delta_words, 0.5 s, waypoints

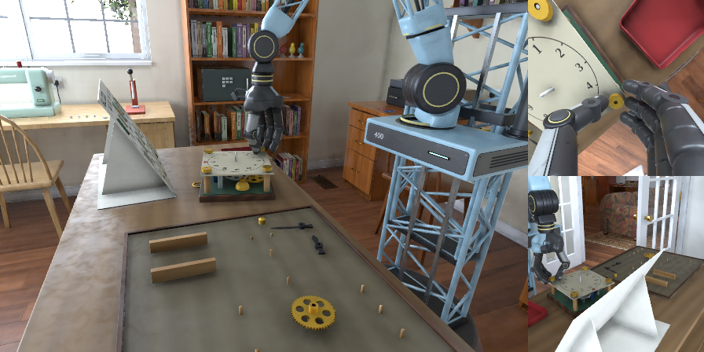R -3 296 974, 0 100 0, 53 0 85, 24, tips 0 -24 176, 30 18 177, 0 24 178, -30 18 177. Base. Camera 396, 1 38 93, 100 -2 0

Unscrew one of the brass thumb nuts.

R down 1 away 1 ccw 15 close 17t500506498i500499500m500493498r500500500 B500500500
